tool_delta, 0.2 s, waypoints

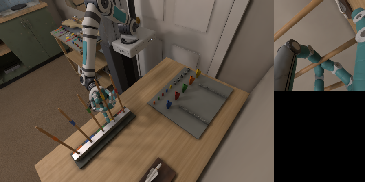R -193 537 357, 58 2 -81, 81 0 58, 5, tips 0 -10 131, 89 -29 145, 6 8 131, -6 8 132, -89 -29 145. Base. Camera 718, -9 76 64, 99 11 0

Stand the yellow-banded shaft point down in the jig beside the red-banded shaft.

R504499501500500500495t500515486i500500500m495488491r506488491l500500500 B500500500
